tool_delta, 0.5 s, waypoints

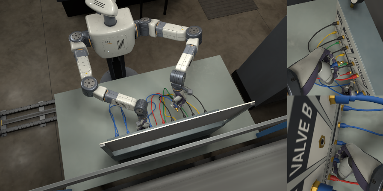R 71 1298 293, 69 60 -40, -70 70 -15, 2, tips 16 35 106, 18 58 110, 6 45 64, -10 43 57, -22 41 52. L 214 1147 408, -40 70 -59, -76 -61 -22, 3, tips 19 -33 106, 20 -57 109, 6 -45 63, -11 -44 55, -22 -42 50. Base. Camera 1350, 2 92 39, 100 -2 0

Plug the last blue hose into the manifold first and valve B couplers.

R500500499500500500515t501491501i499512496m500499510r500497509l500498507 L500500500500500500497t501493495i501513492m500500500r501501500l500500500 B500500500
